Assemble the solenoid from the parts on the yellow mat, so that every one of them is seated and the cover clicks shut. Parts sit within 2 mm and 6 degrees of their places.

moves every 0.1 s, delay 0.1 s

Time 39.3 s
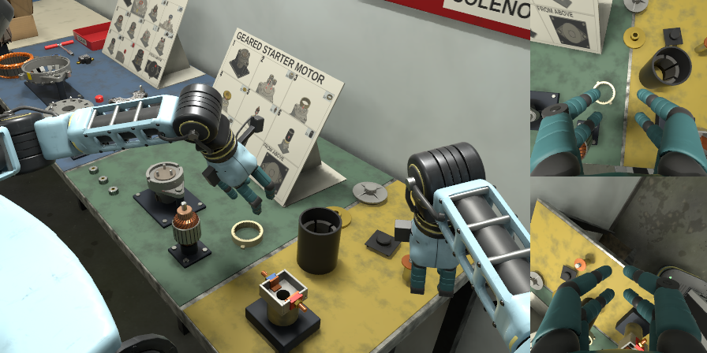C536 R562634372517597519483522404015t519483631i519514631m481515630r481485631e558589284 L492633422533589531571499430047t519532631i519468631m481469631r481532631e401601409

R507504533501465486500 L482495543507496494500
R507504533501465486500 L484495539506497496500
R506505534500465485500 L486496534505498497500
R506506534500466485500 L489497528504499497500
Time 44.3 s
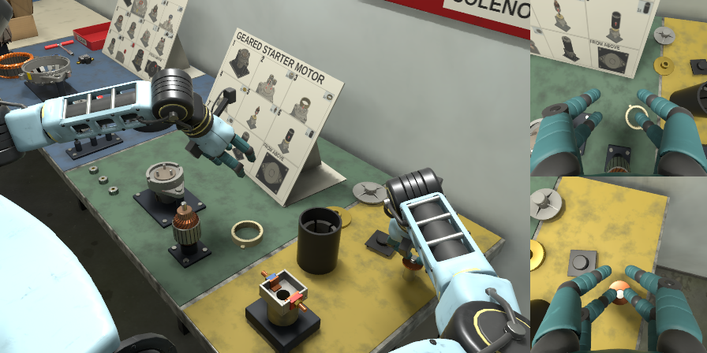C536 R570654406528587541582500443017t519483631i519516631m481514632r481490631e549596308 L484630445538582543575500434047t519532631i519468631m481469631r481532631e388599410

R500484499
R500474499
R499471498 L499499499
R499478498
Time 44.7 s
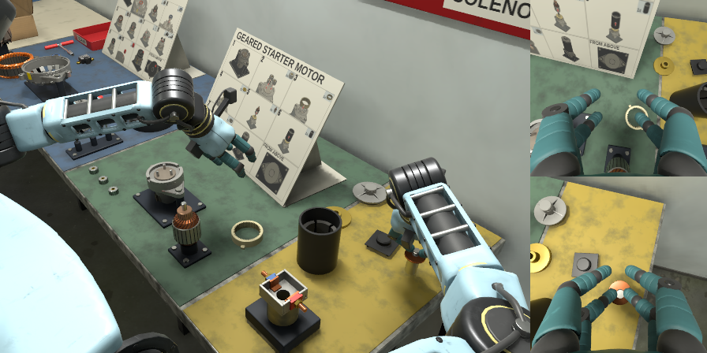C536 R570648406528587541582500443017t519483631i519516631m481514632r481490631e550594307 L484630445538582543575500434047t519532631i519468631m481469631r481532631e388599410

R499488499
hold
hold
hold
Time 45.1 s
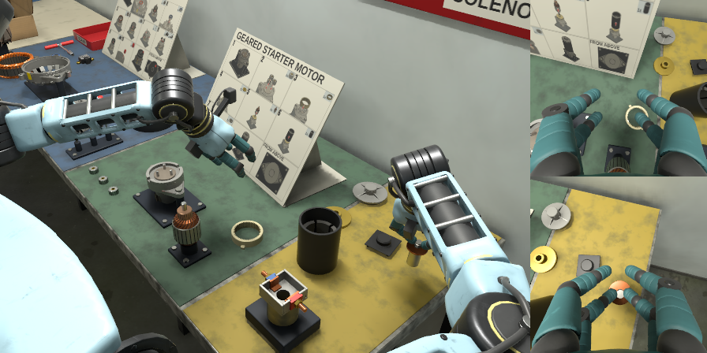C536 R570644406528587541582500443017t519483631i519516631m481514632r481490631e551592307 L484630445538582543575500434047t519532631i519468631m481469631r481532631e388599410

R488495495500498500500
R477492490500496500500
R467488486499494500500
R463487484499492500500
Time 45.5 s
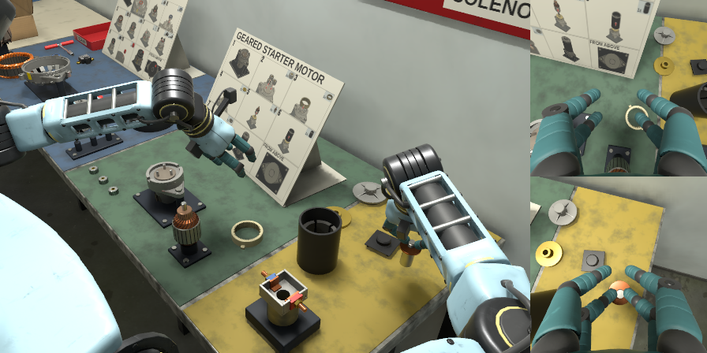C536 R565642405527587542584500446017t519483631i519516631m481514632r481490631e552592305 L484631445538582543575500434047t519532631i519468631m481469631r481532631e388599410

R458485482499489500500
R454484481498486500500
R450483479498484500500
R447482478498483500500e505491490
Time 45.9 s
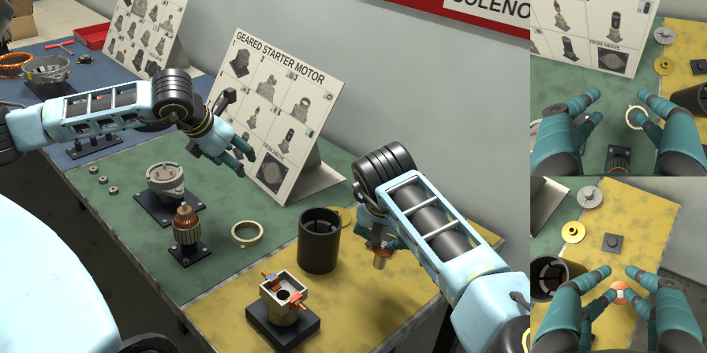C536 R550637398522587544591498459017t519483631i519516631m481514632r481490631e554590300 L484630445538582543575500434047t519532631i519468631m481469631r481532631e388599410

R445482478499482500500
R445483478499482500500
R448484478499483500500
R450486479500484500500
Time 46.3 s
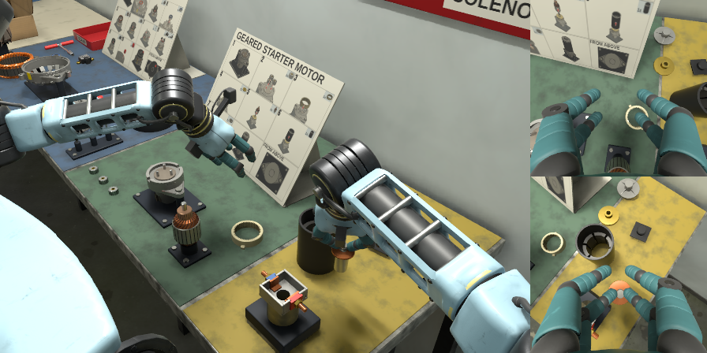C536 R530631391513587547598497479017t519483631i519516631m481514632r481490631e556587296 L484630445538582543575500434047t519532631i519468631m481469631r481532631e389599410

R454489481500487500500
R459492482500489500500
R464497484500491500500
R469502486500493500500
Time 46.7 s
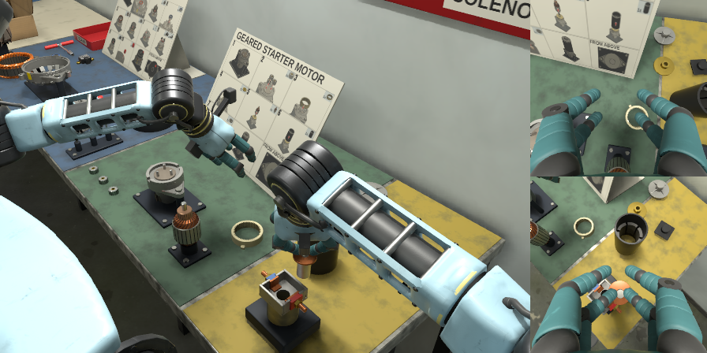C536 R514627384506587549600496495017t519483631i519516631m481514632r481491631e556586295 L484630445538582543575500434047t519532631i519468631m481469631r481532631e389599410

R479509491500496500500
R489514495500498500500
R496515497
R499511498500499500500
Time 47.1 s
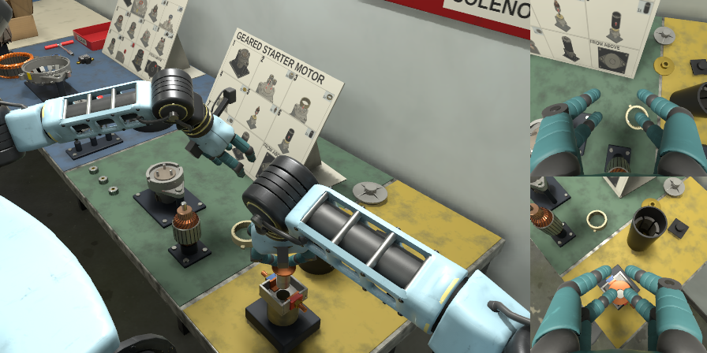C536 R507631381503587550600496500017t519483631i519516631m481514632r481491631e556588297 L484630445538582543575500434047t519532631i519468631m481469631r481532631e389599410

R500506499
R500503499
hold
hold
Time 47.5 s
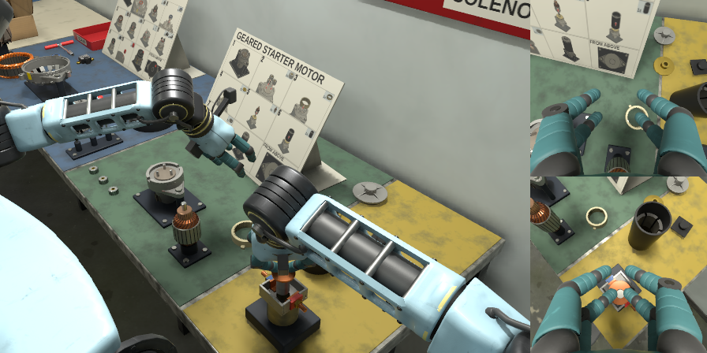C536 R507633381503587550600496501017t519483631i519516631m481514632r481491631e556590296 L484630445538582543575500434047t519532631i519468631m481469631r481532631e389599410

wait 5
R499501498
R499503498500500499500
R500504498
R500505498
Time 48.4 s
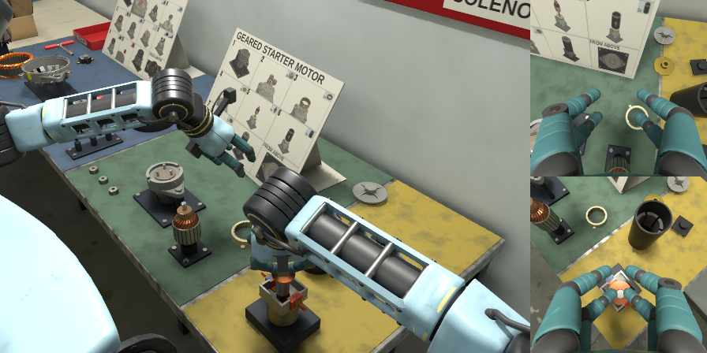C536 R507634381503587550600496501017t519483631i519516631m481514632r481491631e556590296 L484630445538582543575500434047t519532631i519468631m481469631r481532631e389599410

R500507498
R499508499
R499506499
hold
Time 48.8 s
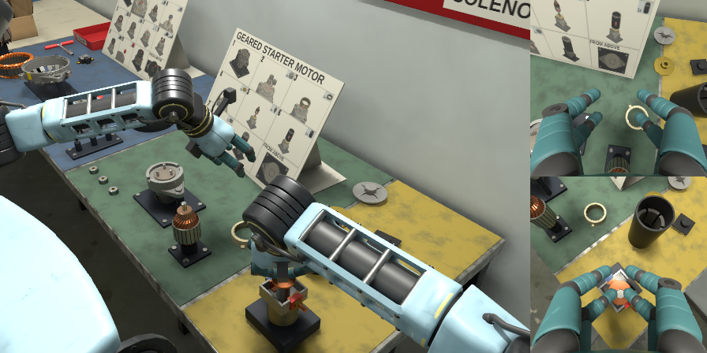C536 R507637381504587550600495501017t519483631i519516631m481514632r481491631e555591296 L484630445538582543575500434047t519532631i519468631m481469631r481532631e389599410

hold
hold
R500506499
R500512499
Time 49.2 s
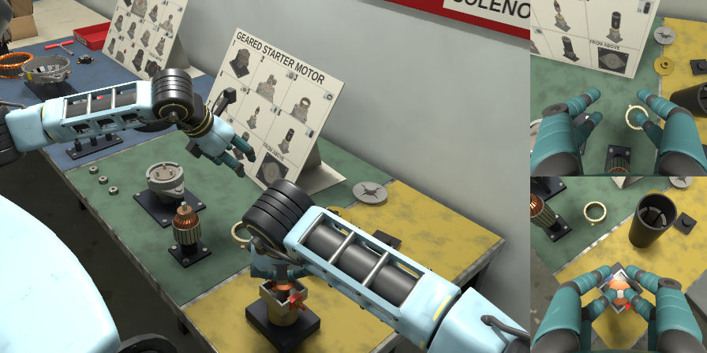C536 R507638381504587550600495501017t519483631i519516631m481514632r481491631e555591296 L484630445538582543575500434047t519532631i519468631m481469631r481532631e389599410

R500515499
R500514499
R499511499
R499507498
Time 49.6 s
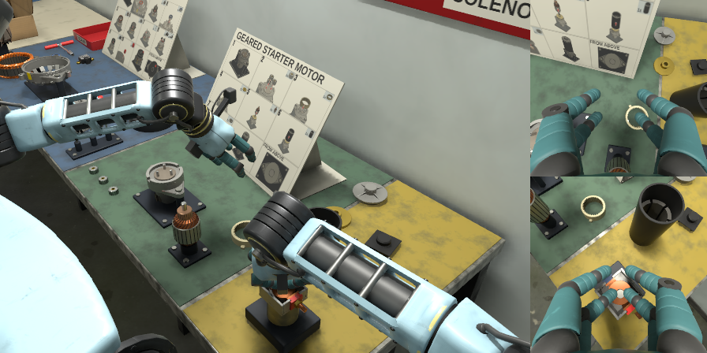C536 R507643381504587550600495501017t519483631i519516631m481514632r481491631e555594296 L484630445538582543575500434047t519532631i519468631m481469631r481532631e389599410

hold
hold
hold
Rm500504500r500495500
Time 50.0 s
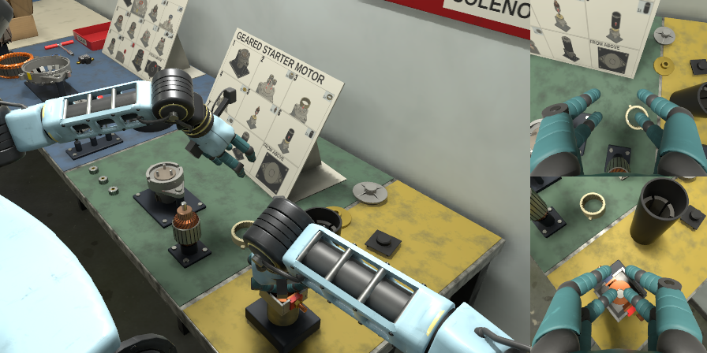C536 R507645381504587550600495501017t519483631i519516631m481514632r481491631e555595295 L484630445538582543575500434047t519532631i519468631m481469631r481532631e389599410

Rm500507500r500493499
Rm500508500
R499500499m500507500r500493498
R499501499m500505500r500491499
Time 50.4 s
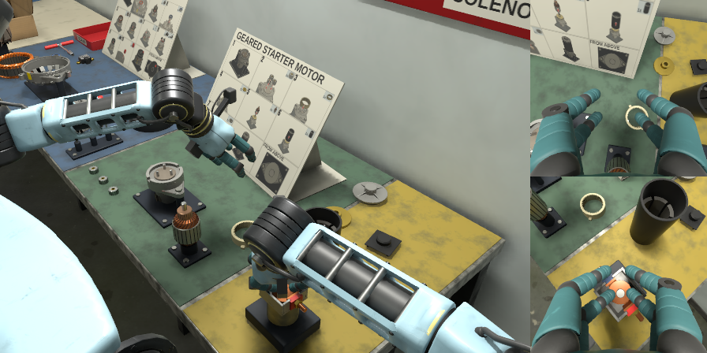C536 R507644381504587550600495501017t519483631i519516631m481519632r481487629e555594295 L484630445538582543575500434047t519532631i519468631m481469631r481532631e389599410

Rm500501500r500488501
Rm500496501r500484504
Rm500493501r500487504
Rm500493502r500489504
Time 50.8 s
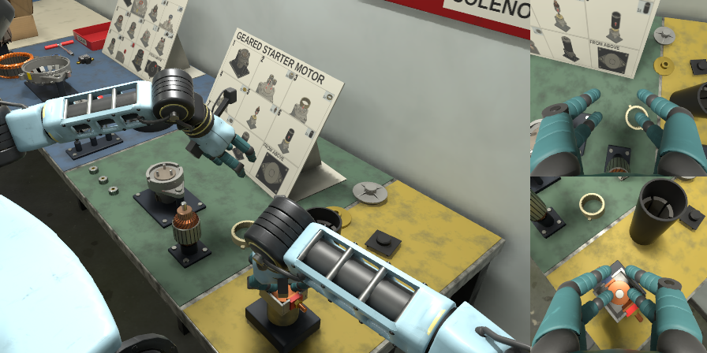C536 R507644381504587550600495501017t519483631i519516631m481519632r481484628e555594295 L484631445538582543575500434047t519532631i519468631m481469631r481532631e389599410

Rm500491500r500491503
Rm500496500r500493503
Rm500501499r500495503
Rm500507498r500496503
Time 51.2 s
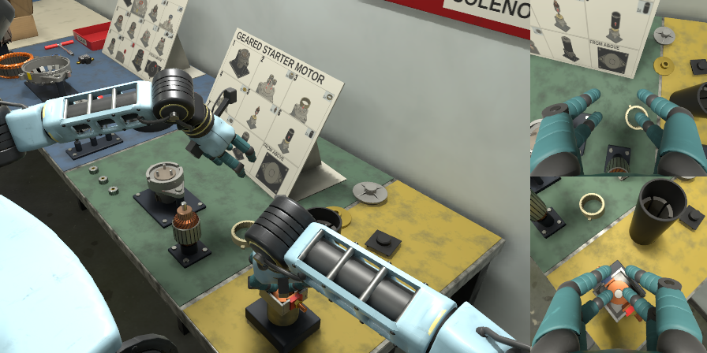C536 R507644381504587550600495501017t519483631i519516631m481513633r481484628e555594295 L484630445538582543575500434047t519532631i519468631m481469631r481532631e389599410

R498500499m500507498r500496503
R499495499m500506498r500495503
R499488499m500501500r500492503
R499481499m500498501r500489503
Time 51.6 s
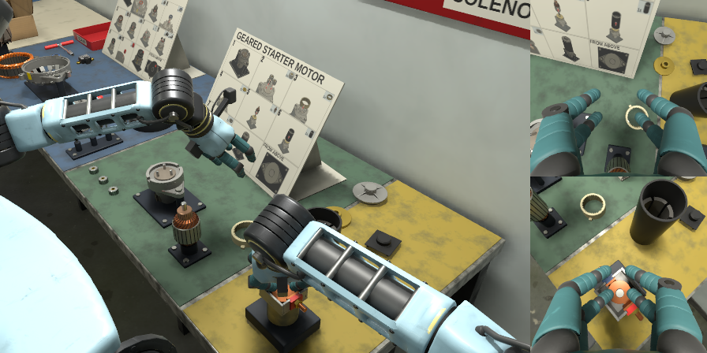C536 R507643381503587549600496501017t519483631i519516631m481520631r481483631e555594295 L484631445538582543575500434047t519532631i519468631m481469631r481532631e389599410

R499478499r500496501
R500484499m500499500r500501500
R500492499r500504499
Rr500504499
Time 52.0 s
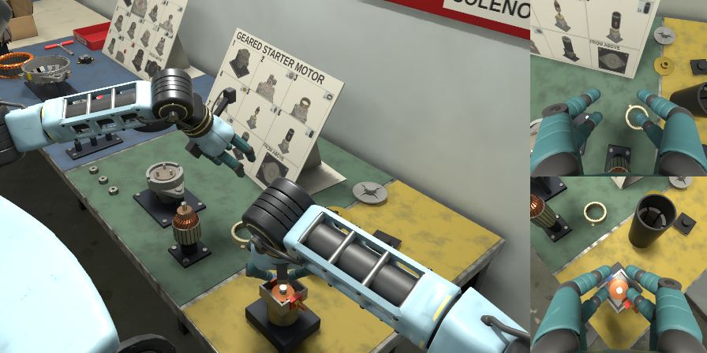C536 R507637381504587550600495501017t519483631i519516631m481518632r481478632e555592296 L484630445538582543575500434047t519532631i519468631m481469631r481532631e389599410

hold
hold
R504490503501502500500t500488500i500512500m500510500r500491500
R509482507501503500500t500485500i500516500m500514500r500487500
R519481515501505500500e501488504
